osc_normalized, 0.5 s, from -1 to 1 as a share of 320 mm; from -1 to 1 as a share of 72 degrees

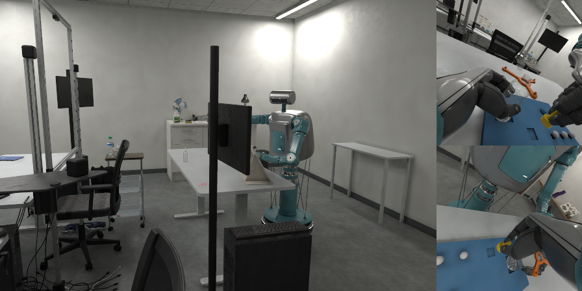R 435 -164 88, 1 0 -100, -62 78 0, 0, tips 15 37 124, 16 58 125, 7 45 63. L 489 -98 59, 5 -94 -34, -100 -5 0, 27, tips 15 -25 124, 24 -67 125, 7 -68 125. Base. Camera 1636 2289 626, -37 -91 -17, -93 37 1

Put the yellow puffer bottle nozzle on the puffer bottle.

[0.025, 0.031, 0.200, 0.004, 0.003, 0.398, 1.00, 0.000, 0.000, 0.000, 0.000, 0.000, 0.000, 0.000, 0.000, 0.000, 0.000, 0.000, 0.000, 0.000, 0.000, 0.000, 0.74, 0.000, 0.000, 0.000, 0.000, 0.000, 0.000, 0.000, 0.000, 0.000, 0.000, 0.000, 0.000]
